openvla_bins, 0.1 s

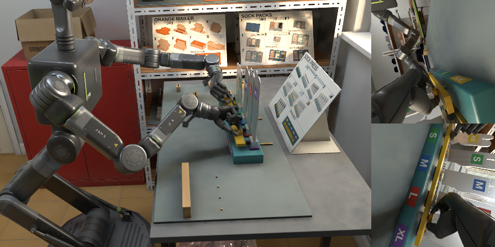R 200 30 1417, 69 68 -24, 63 -40 66, 11, tips 13 28 124, 16 62 124, 6 45 63, -10 43 56, -22 42 51. L 193 -104 1660, 70 67 -24, 62 -40 68, 8, tips 15 -32 123, 15 -65 125, 7 -45 63, -10 -43 56, -22 -42 50. Base. Camera 807, -4 -87 -48

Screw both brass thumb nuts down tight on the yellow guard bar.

128 128 128 128 128 128 0 124 112 138 125 140 136 128 128 128 128 128 128 128 128 128 128 128 128 128 128 128 0 126 142 136 124 114 138 128 128 128 128 128 128 128 128 128 128 128 128
